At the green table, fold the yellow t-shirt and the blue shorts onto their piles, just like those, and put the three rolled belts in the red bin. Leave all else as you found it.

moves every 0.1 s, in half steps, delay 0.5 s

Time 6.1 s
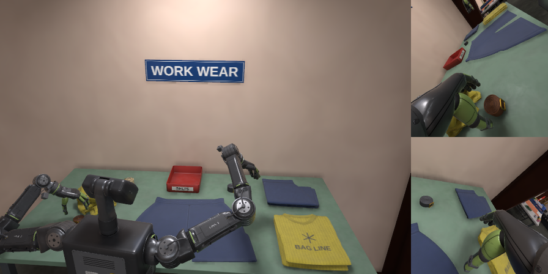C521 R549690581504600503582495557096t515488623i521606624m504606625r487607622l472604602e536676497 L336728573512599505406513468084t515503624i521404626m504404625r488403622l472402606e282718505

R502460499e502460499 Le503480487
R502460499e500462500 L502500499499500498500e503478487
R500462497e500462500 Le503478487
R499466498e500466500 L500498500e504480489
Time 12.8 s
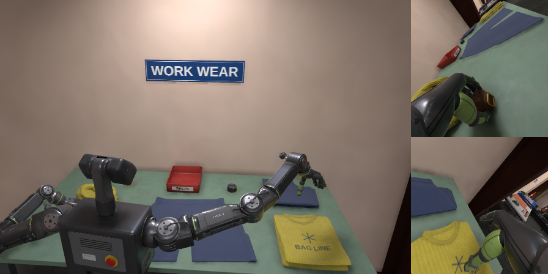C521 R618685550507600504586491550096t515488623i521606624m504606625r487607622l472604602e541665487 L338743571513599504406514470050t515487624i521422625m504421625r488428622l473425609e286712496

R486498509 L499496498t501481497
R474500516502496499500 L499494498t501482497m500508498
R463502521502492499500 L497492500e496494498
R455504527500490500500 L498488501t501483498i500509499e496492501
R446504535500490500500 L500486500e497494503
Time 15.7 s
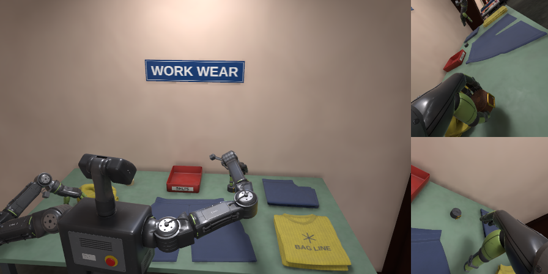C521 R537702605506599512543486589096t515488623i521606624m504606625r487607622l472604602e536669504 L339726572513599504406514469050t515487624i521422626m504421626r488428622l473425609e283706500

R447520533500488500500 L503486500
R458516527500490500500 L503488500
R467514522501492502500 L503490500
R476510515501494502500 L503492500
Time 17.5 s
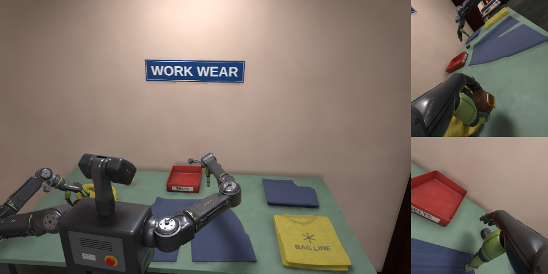C521 R508714625503599513521486597096t515488623i521606624m504606625r487607622l472604602e525673522 L340720574514599504406514469050t515487624i521422626m504421626r488428622l473425609e283702504

Le508522509
Le512532511
Le514534514
Le516534516
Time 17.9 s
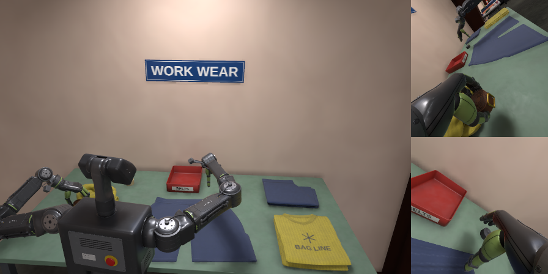C521 R508714625503599513521486597096t515488623i521606624m504606625r487607622l472604602e525673521 L340720574513599504406514469050t515487624i521422626m504421626r488428622l473425609e283702503

hold
hold
hold
B500499500
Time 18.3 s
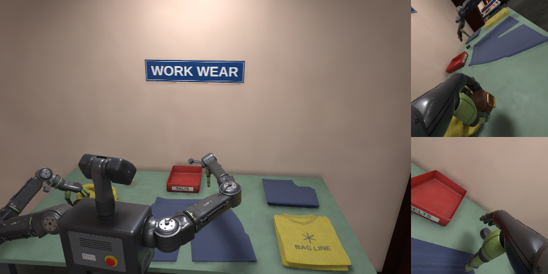C521 R508714625503599513521486597096t515488623i521606624m504606625r487607622l472604602e525673521 L340720574514599504406514469050t515487624i521422626m504421626r488428622l473425609e285708506

B502491503
B505478508
B508464513
R516504497501500502500 B510452516
L509494498501500502500 B512444519
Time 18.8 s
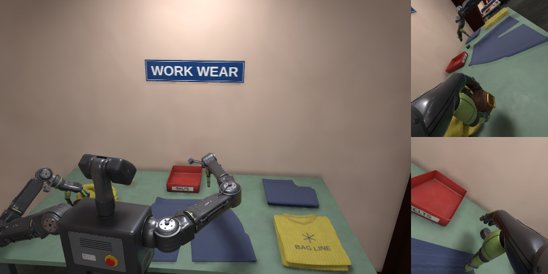C521 R508714625503599513521486597096t515488623i521606624m504606625r487607622l472604602e525673521 L340720574514599504406514469050t515487624i521422626m504421626r488428622l473425609e286710507

B513440521
B514440521
B513443520
B511450517
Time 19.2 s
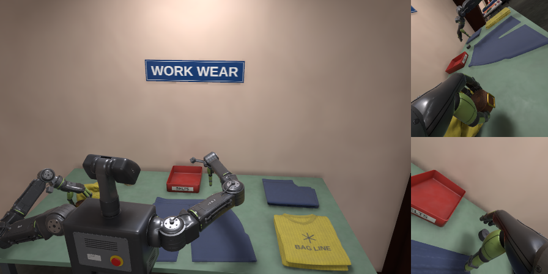C521 R515714627503599513519486597096t515488623i521606624m504606625r487607622l472604602e538673525 L348720572514599505407515466050t515487624i521422626m504421626r488428622l473425609e299710503

B508460514
B506473510
R492494496 B503486505
hold
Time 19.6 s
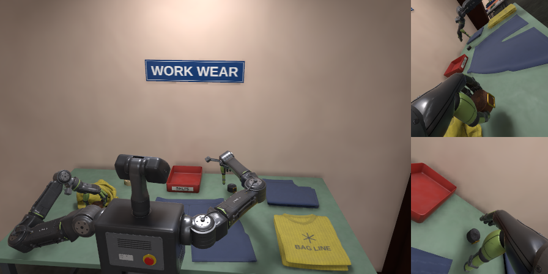C521 R530714633502599514513486598096t515488623i521606624m504606625r487607622l472604602e555673531 L367720569513599506409514461050t515487624i521422626m504421626r488428622l473425609e318710498

hold
hold
L504496499
hold
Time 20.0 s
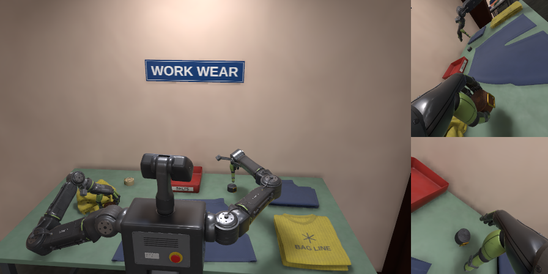C521 R542714639501599514509486599096t515488623i521606624m504606625r487607622l472604602e571673538 L382720567512599506411514457050t515487624i521422626m504421626r488428622l473425609e336711493

hold
hold
hold
R502498499t500508501i500493501m500492500r500492500l500494503 L507496505500498500500
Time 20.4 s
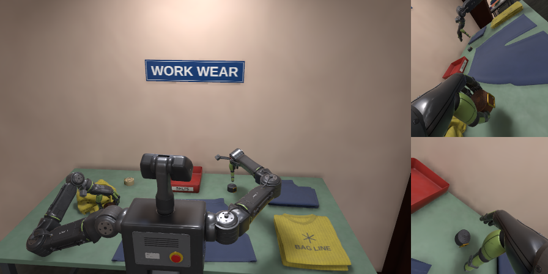C521 R541714639502599514509486599096t515488623i521606624m504606625r487607622l472604602e571673538 L380720567513599506411514457050t515487624i521422626m504421626r488428622l473425609e336711494

R501502502500502500500t500504501i500497501m500499500r500494500l500496502 L513496513500496500500
R501504504t500516503i500491502m500494500r500492500l500495503 L519496523502494499500
R501506504500504500500t500506500i500495500m500495500r500495500l500496502 L523496531502490499500
R501506504500504500500t500504500i500496500m500495500r500495500 L531494537502488499500
